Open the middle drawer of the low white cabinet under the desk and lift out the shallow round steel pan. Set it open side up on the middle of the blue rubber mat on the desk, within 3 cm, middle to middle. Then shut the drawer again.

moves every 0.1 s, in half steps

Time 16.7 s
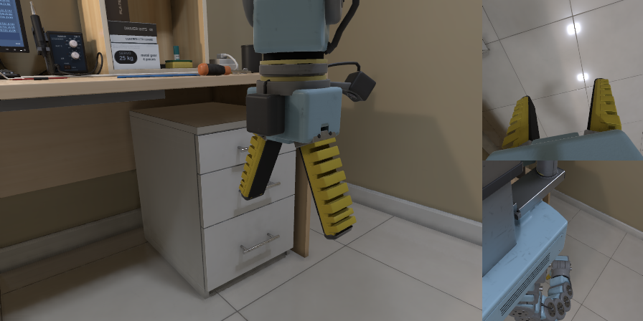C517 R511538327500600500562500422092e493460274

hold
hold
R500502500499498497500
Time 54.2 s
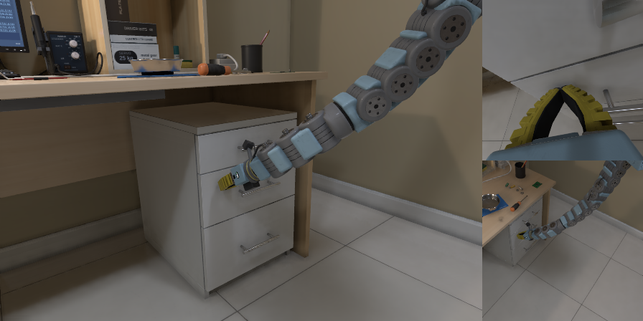C517 R484588476434553553569514571000e573520436

R520498474500498500539
R539496453
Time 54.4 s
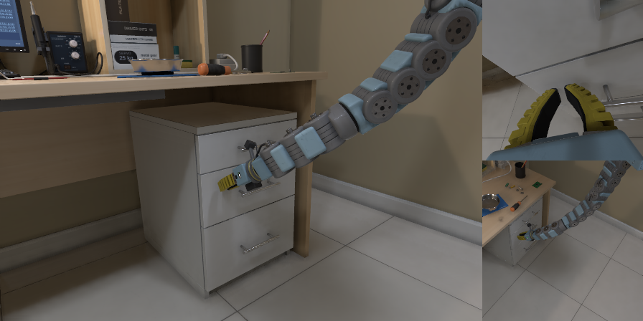C517 R486587472434553553569514571021e576522435

R555490436500500500540e574522472
R559484427499500502540e578518470
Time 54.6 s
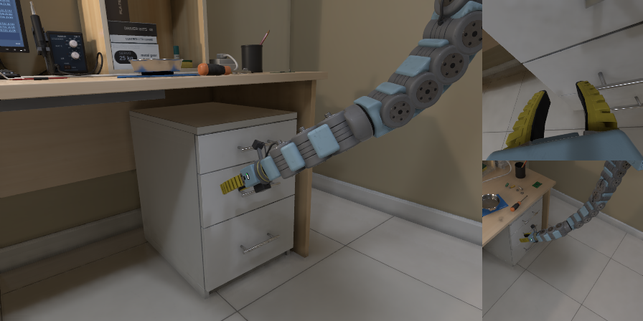C517 R493585465434554552569515571059e584524431

R557484430502500501540
R542488447502500501523
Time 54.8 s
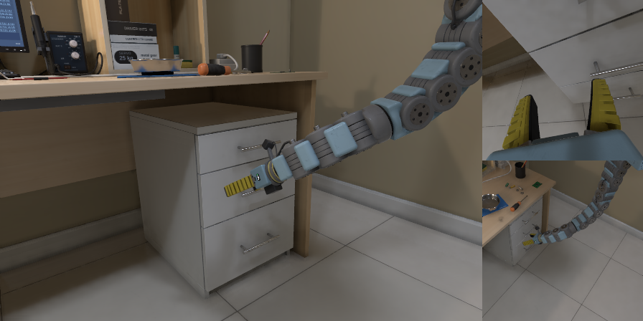C517 R499584458434554552569515571091e592525428

R525490468
R510496485
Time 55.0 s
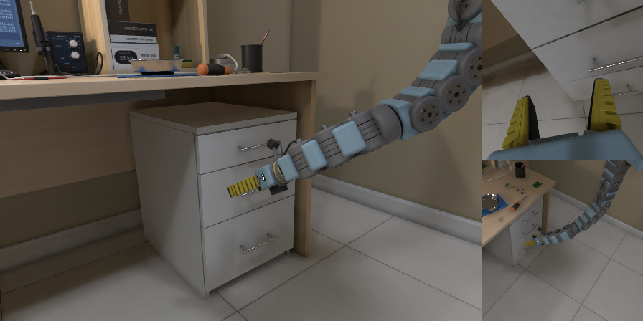C517 R501583455434554552568515572092e596526426

hold
hold
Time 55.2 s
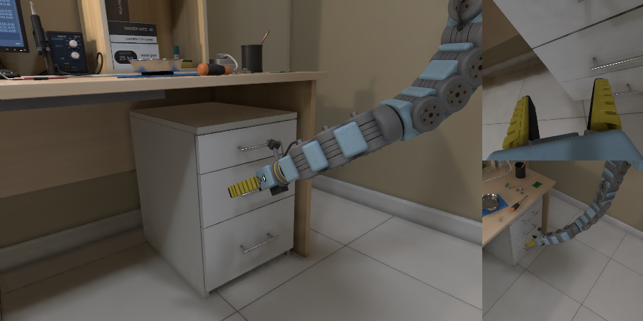C517 R501583454434553552568515571092e596526425

hold
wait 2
R502500501
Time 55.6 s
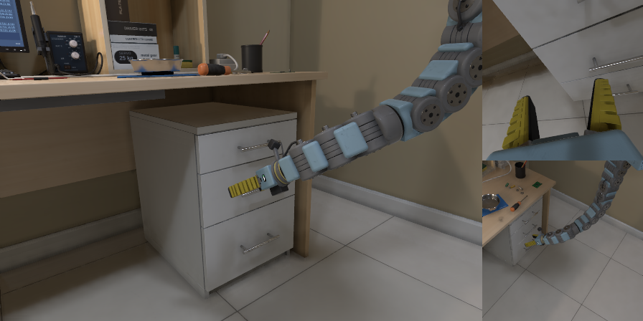C517 R501583455434553552568515572092e596526425

hold
hold
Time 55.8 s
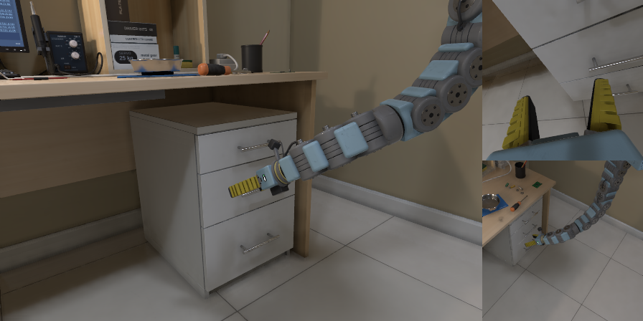C517 R501583455434553552568515571092e596526425

hold
hold
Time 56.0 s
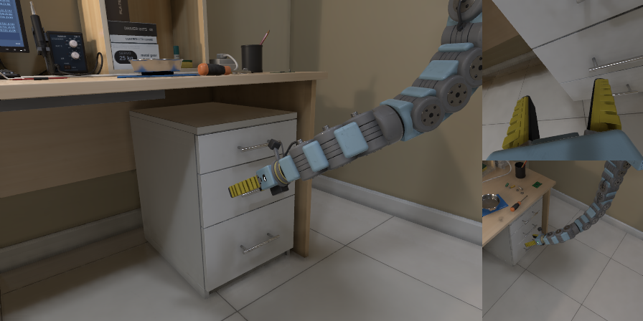C517 R501583455434553552568515571092e596526425

hold
hold
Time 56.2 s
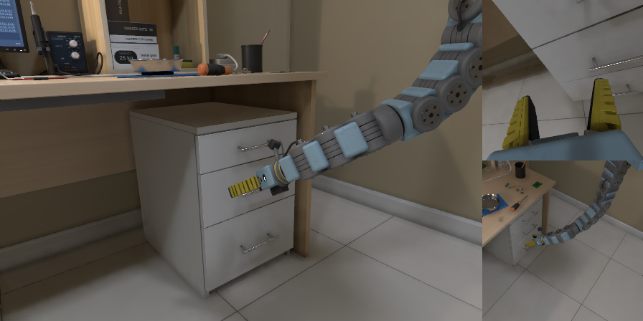C517 R501583455434553552568515571092e596526425

hold
hold
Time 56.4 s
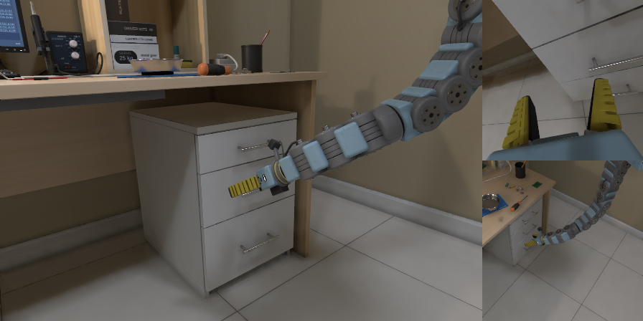C517 R501583455434553552568515571092e596526425

done
